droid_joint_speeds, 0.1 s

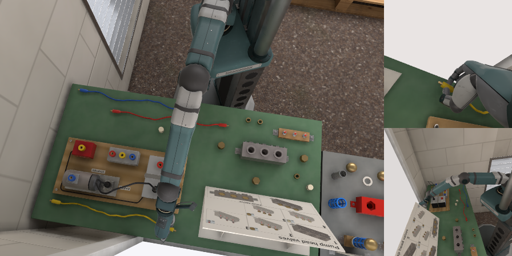R joints -60 76 45 21 15, 426 692 27, -12 10 -99, 66 75 0, 0, tips 19 35 106, 19 57 107, 6 43 67. Torso joints 700. Base. Camera 342 675 1174, -8 -28 -96, -97 26 1

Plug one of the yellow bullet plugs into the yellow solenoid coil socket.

[0.00, -0.01, -0.01, 0.02, 0.00, 1.00, 0.000, 0.000, 0.000, 0.000, 0.000, 0.000, 0.000, 0.000, 0.000, 0.000, 0.000, 0.000, 0.00]
